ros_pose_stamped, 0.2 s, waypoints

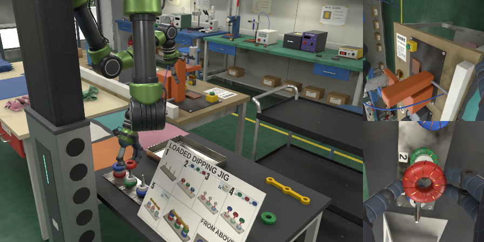R 133 -42 114, 0 0 -100, 97 24 0, 47, tips 0 -32 145, 12 33 147, -12 32 146. L 656 201 358, 74 0 -67, -67 -1 -74, 126, tips 0 75 145, 12 -74 147, -12 -74 147. Base. Camera -507 -1023 814, 63 67 -41, 73 -68 2
right_pose: {position: {x: 0.1333, y: -0.0422, z: 0.1143}, orientation: {x: 0.615, y: 0.788, z: -0.002, w: 0.000}}
right_gripper: {position: 0.0469}
right_thumb: {thumb_x: 0.0000, thumb_y: -0.0318, thumb_z: 0.1449}
right_index: {index_x: 0.0115, index_y: 0.0326, index_z: 0.1467}
right_middle: {middle_x: -0.0115, middle_y: 0.0318, middle_z: 0.1465}
left_pose: {position: {x: 0.6559, y: 0.2006, z: 0.3577}, orientation: {x: -0.648, y: 0.644, z: -0.289, w: 0.287}}
left_gripper: {position: 0.1261}
left_thumb: {thumb_x: 0.0000, thumb_y: 0.0752, thumb_z: 0.1454}
left_index: {index_x: 0.0115, index_y: -0.0741, index_z: 0.1465}
left_middle: {middle_x: -0.0115, middle_y: -0.0741, middle_z: 0.1465}
base: {forward: 0.0000, left: 0.0000, turn_left: 0.000}

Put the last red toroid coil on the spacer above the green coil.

right_pose: {position: {x: 0.1332, y: -0.0421, z: 0.1071}, orientation: {x: 0.617, y: 0.787, z: -0.001, w: 0.002}}
right_gripper: {position: 0.0319}
right_thumb: {thumb_x: 0.0000, thumb_y: -0.0192, thumb_z: 0.1422}
right_index: {index_x: 0.0115, index_y: 0.0208, index_z: 0.1447}
right_middle: {middle_x: -0.0115, middle_y: 0.0211, middle_z: 0.1445}
left_pose: {position: {x: 0.6560, y: 0.2007, z: 0.3576}, orientation: {x: -0.647, y: 0.644, z: -0.289, w: 0.288}}
base: {forward: 0.0001, left: 0.0000, turn_left: 0.000}
